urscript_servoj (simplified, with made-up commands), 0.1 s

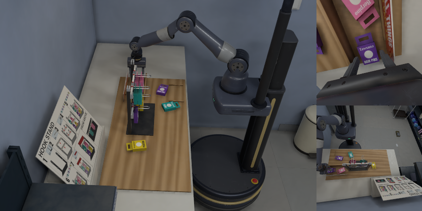R joints 13 63 55 0 62 74, 638 -133 54, 0 0 -100, 100 5 0, 63. Torso joints 554. Base. Camera 498 1584 1277, 0 -76 -65, -100 -3 3
servoj([0.2260, 1.0949, 0.9670, -0.0016, 1.0785, 1.2998])
rq_move(109)
set_torso([0.554])
set_base([0.000, 0.000, 0.0000])

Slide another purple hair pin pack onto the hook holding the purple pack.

servoj([0.2267, 1.1029, 0.9708, -0.0001, 1.0659, 1.2994])
set_base([0.000, 0.000, -0.0001])
